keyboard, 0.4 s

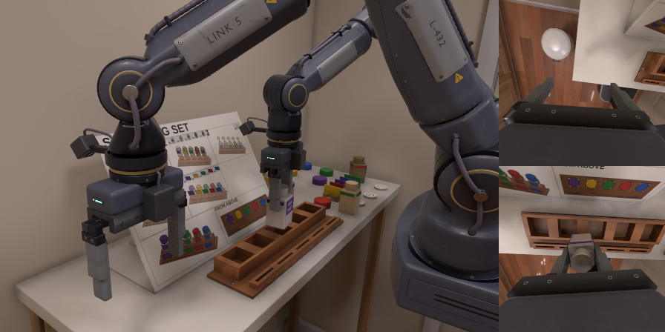R 75 303 745, 1 100 0, 47 -1 89, 46. L -127 269 429, 0 100 0, 54 0 84, 110. Base. Camera 427, 1 29 96, 100 -3 0

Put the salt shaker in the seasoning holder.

R> a63 f4 s61 e7 x10
